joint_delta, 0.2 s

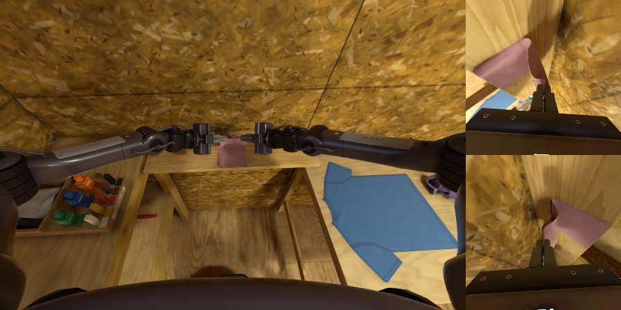R joints 81 42 -112 89 -4 2 -154, 637 -46 1105, 53 67 -52, -71 0 -71, 2. L joints 72 44 -98 87 -11 5 -162, 635 44 1104, 50 -71 -50, 71 0 71, 2. Torso joints 931. Base. Head 0 52. Camera 134 0 1636, 62 0 -79, 0 -100 0

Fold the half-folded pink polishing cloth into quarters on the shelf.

R495502498504508495493498 L495505499507507494496498 B500500500 E500500
